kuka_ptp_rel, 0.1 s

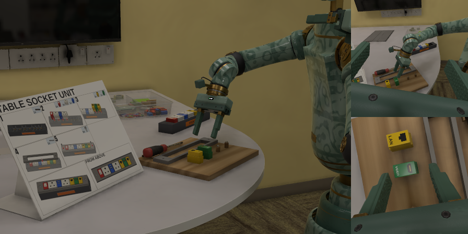R joints 83 22 -83 106 -145 80 7, 510 37 93, 29 41 -86, 82 -57 0, 56. L joints 33 46 79 140 -77 117 -42, 221 307 445, 53 -85 -7, -82 -49 -30, 110. Torso joints 231. Base. Camera 608 1715 545, 0 -97 -23, -100 0 0

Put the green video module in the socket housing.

R: PTP_REL {A1 -0.23, A2 -0.83, A3 -0.23, A4 -0.77, A5 -0.37, A6 -0.19, A7 0.22}
L: PTP_REL {A1 -0.03, A2 -0.02, A3 0.03, A4 -0.04, A5 -0.02, A6 0.06, A7 -0.07}
